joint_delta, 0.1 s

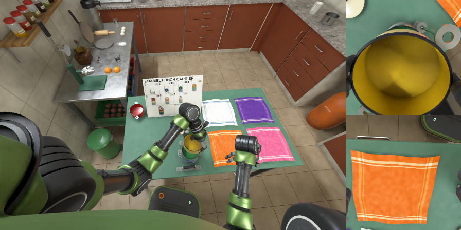R joints 3 -13 119 -35 -86 -122, 399 -301 1002, -1 0 -100, -42 91 1, 126, tips 0 -75 146, 12 74 147, -12 74 147. L joints -29 8 104 43 -111 99, 409 -40 1047, 0 1 -100, -59 -81 -1, 102, tips 0 59 146, 12 -60 147, -12 -61 147. Torso joints 801. Base. Camera 100 13 1792, 52 11 -85, 21 -98 0

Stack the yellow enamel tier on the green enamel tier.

L501498499499502497485t500474500i500522501m500525501 B500500500
